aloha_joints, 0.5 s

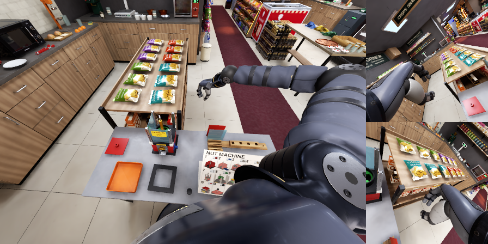R joints 100 74 -116 100 73 -36 25, 563 -388 348, 4 1 -100, 98 19 4, 19, tips 15 30 124, 24 64 125, 7 64 125, -10 40 66, -21 39 60. L joints -45 70 64 126 98 -41 -9, 459 371 561, 52 -25 -82, -74 35 -57, 35, tips 15 -22 124, 24 -71 125, 7 -71 125, -10 -40 66, -22 -39 59. Torso joints 879. Base. Head -27 52. Camera 117 -33 824, 55 -28 -79, -45 -89 0
[-0.790, 1.223, 1.123, 2.191, 1.712, -0.710, -0.164, 0.36, 0.015, -0.022, 0.124, 0.024, -0.071, 0.125, 0.007, -0.071, 0.125, -0.010, -0.040, 0.066, -0.022, -0.039, 0.059, 1.740, 1.284, -2.027, 1.749, 1.278, -0.622, 0.443, 0.20, 0.015, 0.030, 0.124, 0.024, 0.064, 0.125, 0.007, 0.064, 0.125, -0.010, 0.040, 0.066, -0.021, 0.039, 0.060, 0.879, 0.000, 0.000, 0.000, -0.465, 0.909]

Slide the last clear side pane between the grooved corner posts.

[-0.791, 1.224, 1.124, 2.192, 1.710, -0.710, -0.162, 0.36, 0.015, -0.022, 0.124, 0.024, -0.071, 0.125, 0.007, -0.071, 0.125, -0.010, -0.040, 0.066, -0.021, -0.039, 0.059, 1.566, 1.335, -1.914, 1.564, 2.102, -0.683, -0.847, 0.19, 0.015, 0.030, 0.124, 0.024, 0.064, 0.125, 0.007, 0.064, 0.125, -0.010, 0.040, 0.066, -0.022, 0.039, 0.060, 0.879, 0.000, 0.000, -0.001, -0.464, 0.909]
